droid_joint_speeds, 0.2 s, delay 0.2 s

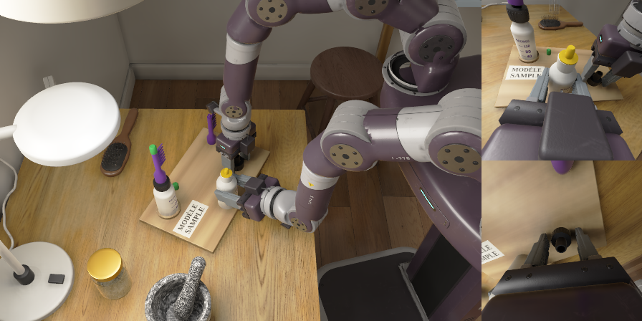R joints 16 55 30 87 0 8 -144, 412 -289 776, 0 0 -100, -79 -61 0, 53. L joints -40 65 42 69 -10 -63 0, 455 -186 826, 60 -70 -39, -76 -65 -1, 46. Torso joints 770. Base. Camera 557 442 1765, -12 -59 -80, -97 23 -2

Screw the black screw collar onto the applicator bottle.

[0.00, 0.00, 0.00, 0.00, 0.00, 0.00, 0.00, 0.76, 0.00, 0.00, 0.00, 0.00, 0.00, 0.00, 0.00, 0.54, 0.000, 0.000, 0.000, 0.00]
